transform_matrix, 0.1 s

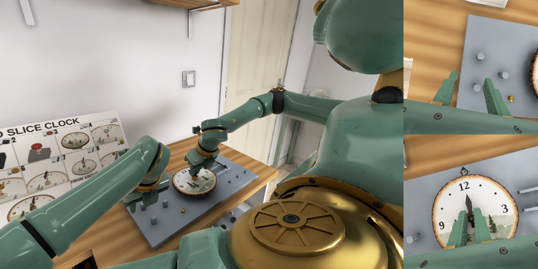R 527 -16 78, 42 0 -91, -1 -100 -1, 13. L 485 206 92, 40 -3 -92, -9 -100 0, 45. Base. Camera 85 354 483, 68 -61 -41, -66 -75 3
right matrix: 0.907 -0.008 0.422 0.527 -0.010 -1.000 0.002 -0.016 0.422 -0.006 -0.907 0.078; gripper: 0.013
left matrix: 0.912 -0.085 0.402 0.485 -0.079 -0.996 -0.033 0.206 0.403 -0.002 -0.915 0.092; gripper: 0.045
base: 0.000 0.000 0.000

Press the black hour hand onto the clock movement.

right matrix: 0.907 -0.009 0.422 0.528 -0.011 -1.000 0.002 -0.016 0.422 -0.006 -0.907 0.074; gripper: 0.008
